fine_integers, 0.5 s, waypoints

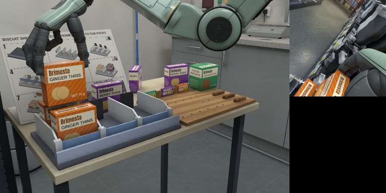R 306 582 1017, 1 0 -100, -36 93 0, 98, tips 19 -2 150, 31 116 151, 9 115 150, -14 51 67. Base. Camera -404 565 1151, 92 -25 -31, -27 -96 -1
30610,58183,101711,-5754,30830,-3,9816,1930,-163,14958,3074,11584,15062,850,11541,14961,-1377,5108,6723,0,0,0

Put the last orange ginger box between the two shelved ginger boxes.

30763,58057,93940,-5607,30624,306,8346,1881,918,15079,3063,11316,15067,839,10743,14961,-1375,5112,6715,-21,0,-1
